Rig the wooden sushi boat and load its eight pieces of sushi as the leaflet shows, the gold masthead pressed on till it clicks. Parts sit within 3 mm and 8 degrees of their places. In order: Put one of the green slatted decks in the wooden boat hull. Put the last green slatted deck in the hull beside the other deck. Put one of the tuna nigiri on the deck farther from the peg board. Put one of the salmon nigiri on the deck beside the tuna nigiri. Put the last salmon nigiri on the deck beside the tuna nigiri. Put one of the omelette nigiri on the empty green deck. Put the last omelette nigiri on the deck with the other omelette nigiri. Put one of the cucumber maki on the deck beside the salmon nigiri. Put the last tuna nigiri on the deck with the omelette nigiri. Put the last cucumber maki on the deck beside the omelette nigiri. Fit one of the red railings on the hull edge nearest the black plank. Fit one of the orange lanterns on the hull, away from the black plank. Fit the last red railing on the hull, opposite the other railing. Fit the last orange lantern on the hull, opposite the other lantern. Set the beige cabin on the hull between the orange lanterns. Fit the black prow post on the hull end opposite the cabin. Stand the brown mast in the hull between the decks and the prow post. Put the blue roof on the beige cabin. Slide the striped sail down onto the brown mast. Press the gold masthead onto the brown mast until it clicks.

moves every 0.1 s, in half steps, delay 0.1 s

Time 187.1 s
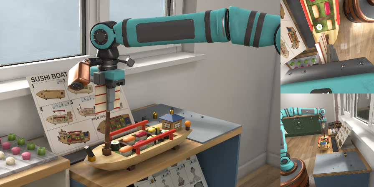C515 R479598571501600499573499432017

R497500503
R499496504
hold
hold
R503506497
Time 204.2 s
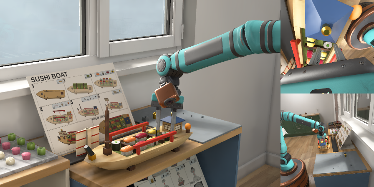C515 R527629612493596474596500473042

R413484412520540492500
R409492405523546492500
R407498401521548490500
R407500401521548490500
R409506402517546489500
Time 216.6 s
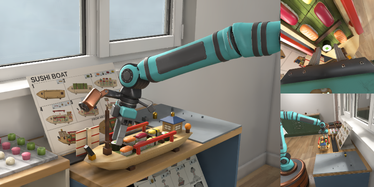C515 R485630587476597493530500404042

R493390453513468468500
R475406435517466460500
R455432418523464455500
R443460408527464451500
R431482405530464451500
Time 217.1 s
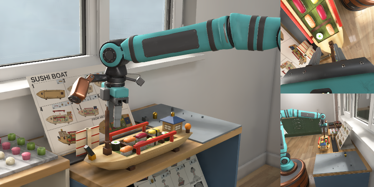C515 R482612576500600501550501414042

R423500408533466454500
R420514413530468459500
R420524422528472466500
R437530439523480475500
R459534462514486483500
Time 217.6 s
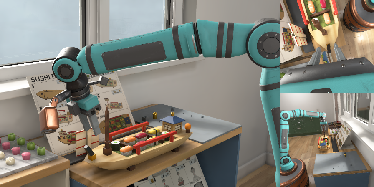C515 R466614559527593525568500427042

R482530482
R494518494503496497500
hold
hold
hold
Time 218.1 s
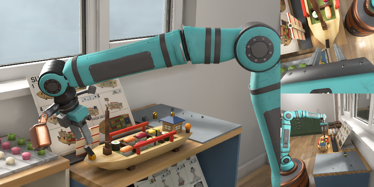C515 R462619555530590531572500430042

R503498500
hold
R504502501501500499497
R508510503
R513522507
R517534511
R518540516
R518544516500500500497
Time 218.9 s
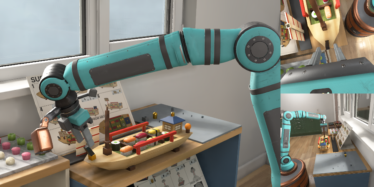C515 R464622556531590532572500430039

R517538514
R514530511
R510520507
hold
hold
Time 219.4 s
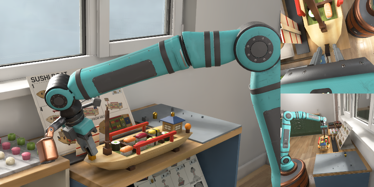C515 R466630559531590532572500430036

hold
R503498500
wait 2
R503498500500500500495
hold
R503496500500500500495
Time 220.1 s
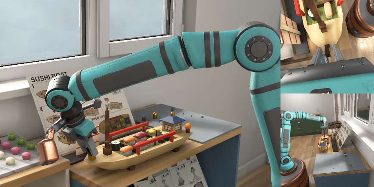C515 R466631559531590532572500430031

R503496500
R503496500501500501495
hold
R503498500500500500495
hold
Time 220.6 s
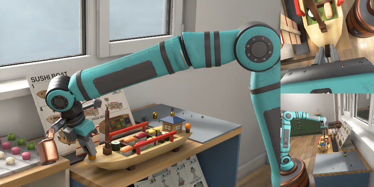C515 R466630559531590532572500430021

R501498499500500500495
hold
R501496499500500500496
hold
R503496500497500503496
R503496500494500506504
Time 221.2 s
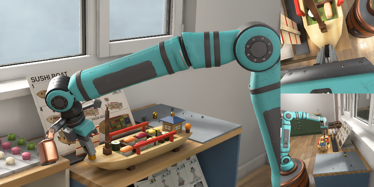C515 R466631559531589532572500430014

R504496501490500510500
R504496501489500511500
R504498501487500513500
R504498501489500514500
R504498501490502513500
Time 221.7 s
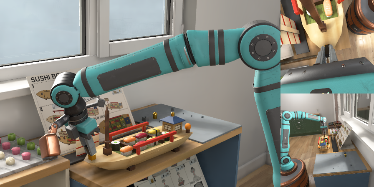C515 R467631560525593526572500430014

hold
hold
hold
hold
hold
R503498500500500500527
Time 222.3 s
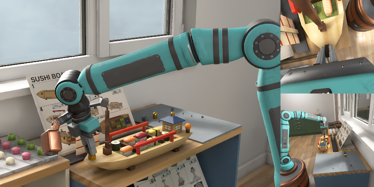C515 R467631560521595522571500430014

hold
hold
hold
R501490499
R499476496
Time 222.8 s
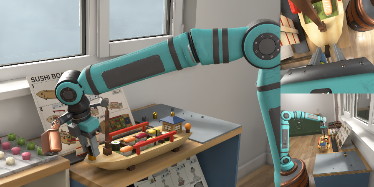C515 R467631560521595522571500430041

R494456491
R490438490
R489434506499498501500
R490446535494498506500
R490464572489498511500
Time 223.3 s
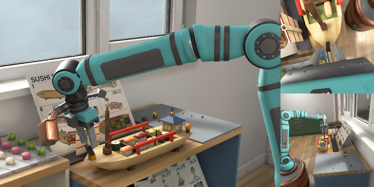C515 R465622559521595522572500430041

R488480602483498517500
R487488620480498520500
R485492630477498523500
R485496630477498523500
R487500629479498521500
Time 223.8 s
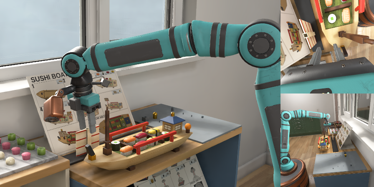C515 R462619580509599509572500431041

R488508610484498518500
R491516582
R495518549496500507500
hold
hold
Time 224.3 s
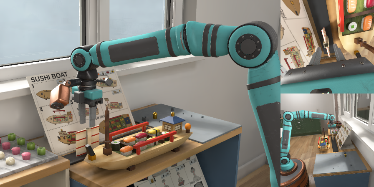C515 R459621598500600500573500432041

hold
R504498501
hold
hold
R503508500
R503520500
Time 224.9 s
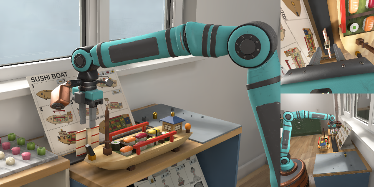C515 R459622599500600500573500432041

R503536500
R503546500
R503544500
R503536500
hold
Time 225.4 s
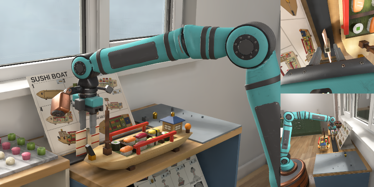C515 R459629599500600500573500432041

hold
hold
R501498499
hold
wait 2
R503496500500500500495
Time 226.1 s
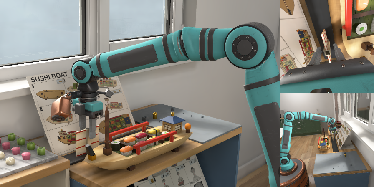C515 R459632599500600500573500432041

hold
hold
R503498500500500500495
hold
R503498500500500500495
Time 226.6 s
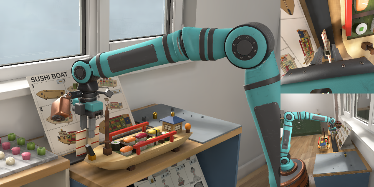C515 R459632599500600500573500432031

hold
R503496500500500500495
hold
R501496499500500500495
hold
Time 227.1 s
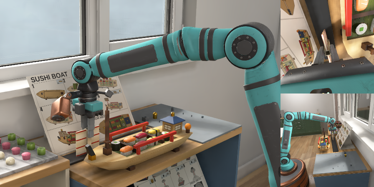C515 R459632599500600500573500432017

R501498499500500500495
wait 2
R503496500
R503484500
R503470500
R503452500
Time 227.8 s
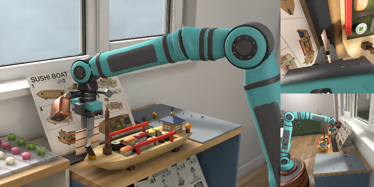C515 R459631599500600500573500432017

R504436499
R506412494
R511392489
R517378477
R526372466
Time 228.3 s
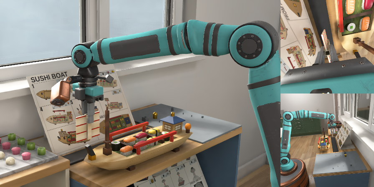C515 R460616598500600500573500432017

R533374454500502500500
R541378445
R546382438
R550386431500502500500
R553390428
